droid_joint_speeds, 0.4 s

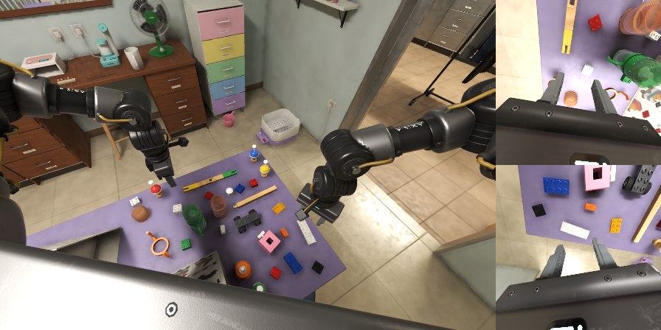R joints 92 18 -117 123 -67 -12 -139, 392 -145 168, 0 0 -100, 49 87 0, 50. L joints 98 47 -123 112 -63 -5 94, 456 345 173, 0 0 -100, -85 -53 0, 50. Torso joints 817. Base. Camera 124 12 750, 60 10 -80, 16 -99 0

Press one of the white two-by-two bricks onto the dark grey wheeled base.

[-0.13, 0.04, -0.04, -0.12, 0.04, -0.09, 0.58, 0.55, -0.52, 0.05, -0.04, -0.07, 0.30, -0.42, -0.54, 0.54, 0.003, 0.000, 0.000, 0.000]
